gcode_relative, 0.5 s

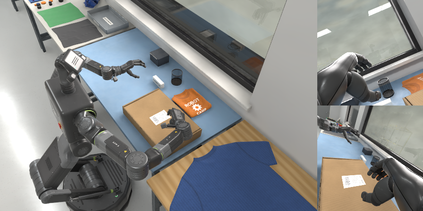R 446 -295 213, -4 51 -86, 54 73 41, 46, tips 15 17 124, 21 77 125, 4 78 125, -13 78 122, -28 80 109. L 513 144 221, 76 -30 -58, -62 -3 -79, 69, tips 15 -5 124, 21 -89 126, 4 -89 125, -12 -90 122, -27 -89 109. Base. Camera -129 -1085 1385, 36 57 -74, 85 -53 1

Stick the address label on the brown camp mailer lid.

T1 G91 G1 X9.8 Y-69.5 Z8.3 A1.2 B-0.7 C-1.2 S60.6
T1 M100 (thumb) -0.2 -2.3 0.1
T1 M100 (index) 0.1 2.7 0.0
T1 M100 (middle) -0.1 1.8 0.1
T1 M100 (ring) -0.1 1.5 0.0
T1 M100 (little) 0.1 2.2 0.6
T2 G91 G1 X0.0 Y-0.4 Z0.1 A0.0 B0.0 C0.0 S70.0
